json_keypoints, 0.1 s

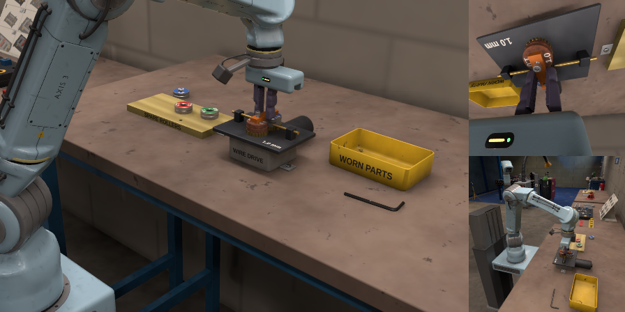R 488 -180 99, 1 0 -100, 0 100 0, 15. Camera -308 -804 478, 68 59 -43, 66 -75 2
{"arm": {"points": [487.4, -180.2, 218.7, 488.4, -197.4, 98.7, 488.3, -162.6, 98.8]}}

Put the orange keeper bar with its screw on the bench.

{"arm": {"points": [487.3, -180.2, 221.7, 488.4, -190.0, 101.7, 488.3, -170.0, 101.8]}}
